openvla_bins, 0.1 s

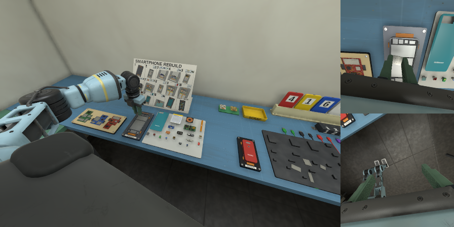R 458 204 130, 0 73 68, 88 32 -35, 110. L -191 -8 730, 0 73 68, 89 31 -33, 22. Base. Head 29 43. Camera 1380, 0 -73 -68

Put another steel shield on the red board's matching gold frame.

128 128 128 128 128 128 255 128 128 128 128 128 128 41 129 137 135 128 128
